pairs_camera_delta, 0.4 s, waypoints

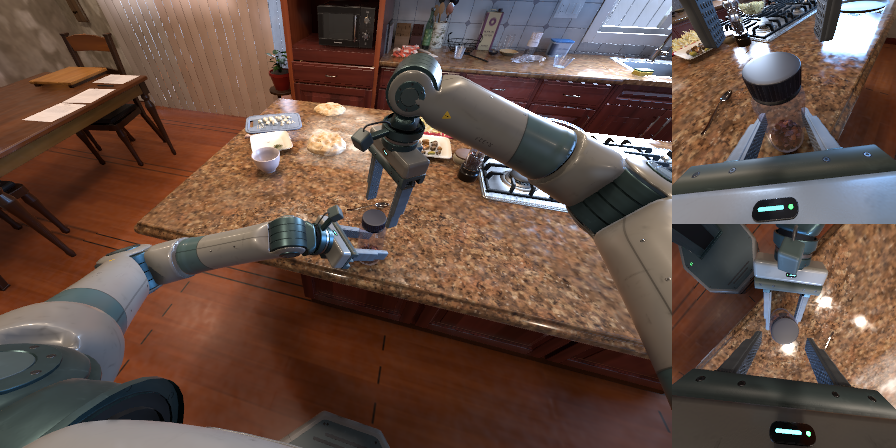R 102 -37 571, -5 64 77, -39 -72 57, 81. L 102 55 673, 76 11 64, 42 65 -63, 64. Camera 568, 0 -69 -72

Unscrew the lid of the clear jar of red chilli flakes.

R: position x=-13 y=+1 z=+0 rotation rx=-4.0 ry=+4.5 rz=+0.5 | L: position x=+0 y=+0 z=+0 rotation rx=+0.0 ry=-0.1 rz=+0.0 grip=-14
